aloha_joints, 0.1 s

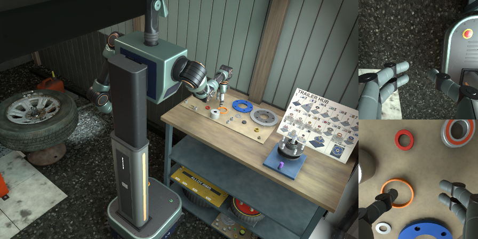R joints 39 -11 54 -8 -93 -32, 608 -144 898, 0 1 -100, 79 62 1, 65, tips 0 -41 145, 12 41 147, -12 40 147. L joints -32 8 72 0 -41 90, 105 326 596, -2 13 -99, -8 -99 -13, 30, tips 0 24 145, 12 -23 147, -12 -23 147. Torso joints 821. Base. Camera -919 -880 2028, 65 45 -62, 61 -79 6
[-0.561, 0.145, 1.260, 0.002, -0.719, 1.563, 0.23, 0.000, 0.024, 0.145, 0.012, -0.023, 0.147, -0.012, -0.023, 0.147, 0.678, -0.189, 0.948, -0.143, -1.630, -0.553, 0.51, 0.000, -0.041, 0.145, 0.012, 0.041, 0.147, -0.012, 0.040, 0.147, 0.821, 0.000, 0.000, 0.000]

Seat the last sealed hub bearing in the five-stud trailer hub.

[-0.559, 0.148, 1.256, 0.010, -0.717, 1.558, 0.24, 0.000, 0.024, 0.146, 0.012, -0.023, 0.147, -0.012, -0.023, 0.147, 0.681, -0.193, 0.944, -0.148, -1.629, -0.550, 0.51, 0.000, -0.041, 0.145, 0.012, 0.041, 0.147, -0.012, 0.040, 0.147, 0.821, -0.001, 0.044, -0.001]
